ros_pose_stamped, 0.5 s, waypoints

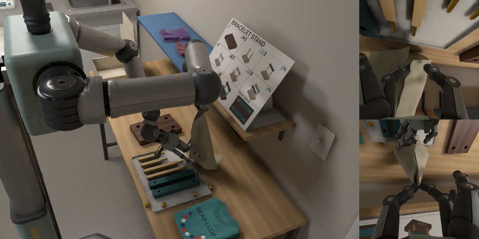R 591 42 313, 27 15 -95, -16 98 11, 0, tips 0 -10 144, 23 77 145, 0 8 146, -23 77 145. L 545 80 86, 72 12 -68, -17 99 0, 18, tips 0 19 144, 23 -103 129, 0 -17 146, -23 -103 129. Base. Camera 58 -930 1113, 33 72 -61, 92 -39 3
right_pose: {position: {x: 0.5910, y: 0.0421, z: 0.3132}, orientation: {x: -0.070, y: 0.985, z: 0.068, w: 0.143}}
right_gripper: {position: 0.0000}
right_thumb: {thumb_x: 0.0000, thumb_y: -0.0096, thumb_z: 0.1444}
right_index: {index_x: 0.0230, index_y: 0.0772, index_z: 0.1454}
right_middle: {middle_x: 0.0000, middle_y: 0.0077, middle_z: 0.1457}
right_ring: {ring_x: -0.0230, ring_y: 0.0772, ring_z: 0.1449}
left_pose: {position: {x: 0.5452, y: 0.0796, z: 0.0864}, orientation: {x: -0.078, y: 0.913, z: 0.034, w: 0.399}}
left_gripper: {position: 0.0178}
left_thumb: {thumb_x: 0.0000, thumb_y: 0.0187, thumb_z: 0.1445}
left_index: {index_x: 0.0230, index_y: -0.1028, index_z: 0.1290}
left_middle: {middle_x: 0.0000, middle_y: -0.0168, middle_z: 0.1462}
left_ring: {ring_x: -0.0230, ring_y: -0.1028, ring_z: 0.1290}
base: {forward: 0.0000, left: 0.0000, turn_left: 0.000}

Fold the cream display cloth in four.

right_pose: {position: {x: 0.5910, y: 0.0422, z: 0.3134}, orientation: {x: -0.070, y: 0.985, z: 0.068, w: 0.143}}
right_thumb: {thumb_x: 0.0000, thumb_y: -0.0037, thumb_z: 0.1422}
right_index: {index_x: 0.0230, index_y: 0.0777, index_z: 0.1451}
right_middle: {middle_x: 0.0000, middle_y: -0.0014, middle_z: 0.1417}
right_ring: {ring_x: -0.0230, ring_y: 0.0781, ring_z: 0.1449}
left_pose: {position: {x: 0.5447, y: 0.0782, z: 0.0865}, orientation: {x: -0.078, y: 0.913, z: 0.034, w: 0.399}}
left_gripper: {position: 0.0039}
left_thumb: {thumb_x: 0.0000, thumb_y: 0.0115, thumb_z: 0.1445}
left_index: {index_x: 0.0230, index_y: -0.1030, index_z: 0.1287}
left_middle: {middle_x: 0.0000, middle_y: -0.0094, middle_z: 0.1463}
left_ring: {ring_x: -0.0230, ring_y: -0.1028, ring_z: 0.1286}
base: {forward: 0.0000, left: 0.0002, turn_left: 0.000}
